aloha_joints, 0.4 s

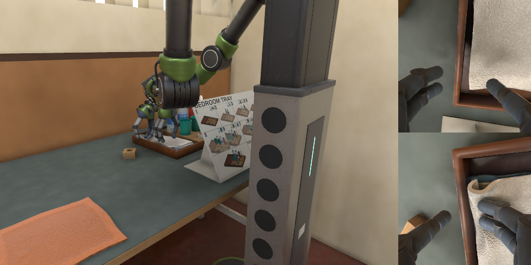R joints -8 30 38 61 -72 75, 600 -19 50, 0 29 -96, -1 -96 -29, 33, tips 0 -26 146, 12 24 146, -12 25 147. L joints -28 2 89 33 -74 114, 430 -27 83, 0 5 -100, 0 -100 -5, 54, tips 0 36 146, 12 -35 147, -12 -35 147. Torso joints 773. Base. Camera -375 678 448, 63 -71 -31, -75 -66 0
[-0.496, 0.037, 1.552, 0.583, -1.290, 1.985, 0.43, 0.000, 0.036, 0.146, 0.012, -0.035, 0.147, -0.012, -0.035, 0.147, -0.133, 0.516, 0.669, 1.063, -1.251, 1.307, 0.26, 0.000, -0.026, 0.146, 0.012, 0.024, 0.146, -0.012, 0.025, 0.147, 0.773, 0.000, 0.000, 0.000]

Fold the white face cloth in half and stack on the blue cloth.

[-0.496, 0.038, 1.552, 0.583, -1.290, 1.985, 0.43, 0.000, 0.037, 0.146, 0.012, -0.035, 0.147, -0.012, -0.035, 0.147, -0.117, 0.515, 0.664, 1.063, -1.261, 1.293, 0.26, 0.000, -0.026, 0.146, 0.012, 0.024, 0.147, -0.012, 0.024, 0.147, 0.773, 0.000, 0.000, 0.000]
